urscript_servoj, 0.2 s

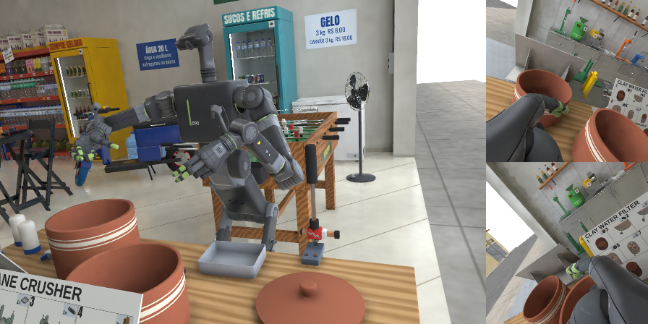R joints 65 57 -68 114 34 -25 126, 537 -103 346, 26 93 -26, 96 -27 0, 96, tips 15 -12 123, 23 106 124, 6 106 125, -10 40 67, -21 38 61. L joints 19 27 2 121 49 -71 62, 497 192 282, 30 -81 -51, -94 -34 0, 96, tips 15 9 124, 24 -102 125, 6 -105 125, -10 -40 67, -21 -39 60. Torso joints 351. Base. Camera 1320 833 556, -85 -46 -25, -45 89 -10
servoj([1.1345, 1.0034, -1.1795, 1.9948, 0.5965, -0.4338, 2.1920]) # right
rq_move(0) # right
set_thumb([0.015, -0.012, 0.123]) # right
set_index([0.023, 0.106, 0.124]) # right
set_middle([0.006, 0.106, 0.125]) # right
set_ring([-0.010, 0.040, 0.067]) # right
set_little([-0.021, 0.038, 0.061]) # right
servoj([0.3283, 0.4775, 0.0414, 2.1115, 0.8471, -1.2307, 1.0789]) # left
rq_move(0) # left
set_thumb([0.015, 0.009, 0.124]) # left
set_index([0.024, -0.102, 0.125]) # left
set_middle([0.006, -0.105, 0.125]) # left
set_ring([-0.010, -0.040, 0.067]) # left
set_little([-0.021, -0.039, 0.060]) # left
set_torso([0.351])
set_base([0.000, 0.000, 0.0000])

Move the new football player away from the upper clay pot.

set_middle([0.005, 0.106, 0.125]) # right
set_ring([-0.010, 0.040, 0.066]) # right
set_little([-0.021, 0.039, 0.060]) # right
servoj([0.3678, 0.5187, -0.0186, 1.9292, 0.9301, -1.1656, 0.8730]) # left
rq_move(20) # left
set_thumb([0.015, 0.004, 0.125]) # left
set_index([0.024, -0.098, 0.125]) # left
set_middle([0.006, -0.100, 0.125]) # left
set_ring([-0.010, -0.041, 0.067]) # left
set_base([0.000, 0.000, -0.0001])
